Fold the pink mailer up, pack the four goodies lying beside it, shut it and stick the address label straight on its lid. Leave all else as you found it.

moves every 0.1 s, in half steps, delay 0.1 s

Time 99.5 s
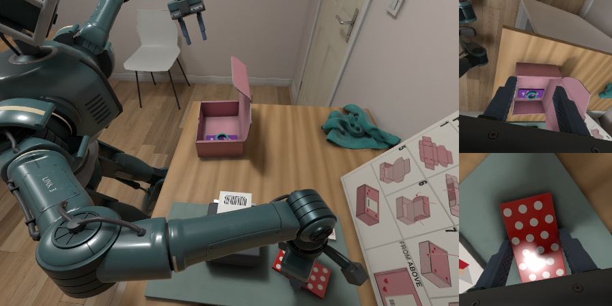C548 R536630284515598491448500415060e455569274 L469575453524593472597475500048e394543505

R500494500
R500468500
R500438500
R499414502
R497404505e496460507
R479416523500494500500
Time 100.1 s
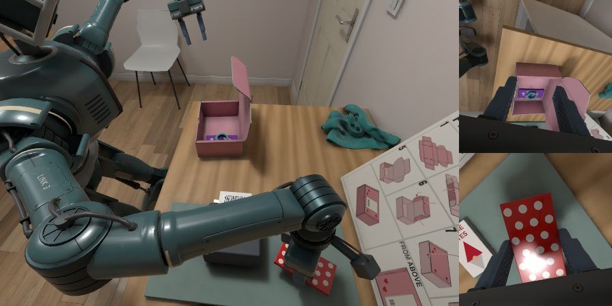C548 R536615284515598491448500415059e454562274 L469575453524593472597475500048e394543505

R459438547500488500500
R440468566500482500500
R429492579500480500500
R423500587501478503500
R422502589501478503500
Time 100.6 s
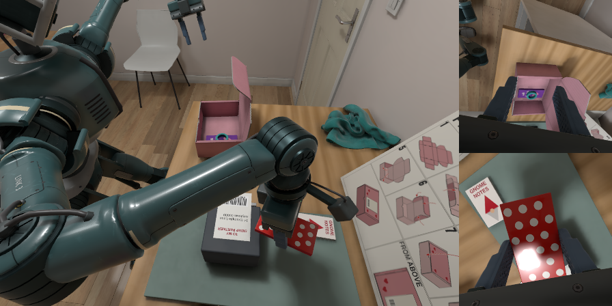C548 R521604300517598493461500408059e447560268 L469575453524593472597475500048e394543505

R422502589502478501500e485494490
R422502589502478501500
R421502588502478501500
R423502587502476501500
R428502591502476501500
